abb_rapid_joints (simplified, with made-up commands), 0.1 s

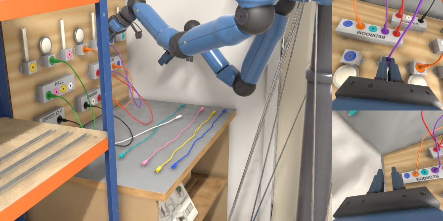R joints 9 15 123 -4 -94 4, 596 -311 230, 68 -18 -71, 25 97 0, 24. L joints -31 62 57 -22 -80 28, 778 -110 342, 70 0 -71, -1 100 0, 10. Torso joints 612. Base. Camera -216 1583 690, 37 -87 -32, -92 -39 -2
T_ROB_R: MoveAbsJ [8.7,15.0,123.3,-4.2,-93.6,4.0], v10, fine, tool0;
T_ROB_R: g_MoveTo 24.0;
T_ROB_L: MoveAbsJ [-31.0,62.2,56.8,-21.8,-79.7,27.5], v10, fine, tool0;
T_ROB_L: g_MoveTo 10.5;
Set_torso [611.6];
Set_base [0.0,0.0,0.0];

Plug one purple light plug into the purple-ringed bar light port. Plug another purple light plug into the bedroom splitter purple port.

T_ROB_R: MoveAbsJ [8.6,15.3,122.3,-4.3,-93.2,4.1], v40, fine, tool0;
T_ROB_L: MoveAbsJ [-30.2,64.6,51.0,-21.8,-75.8,28.3], v300, fine, tool0;
T_ROB_L: g_MoveTo 0.0;
Set_base [-0.6,0.0,0.0];
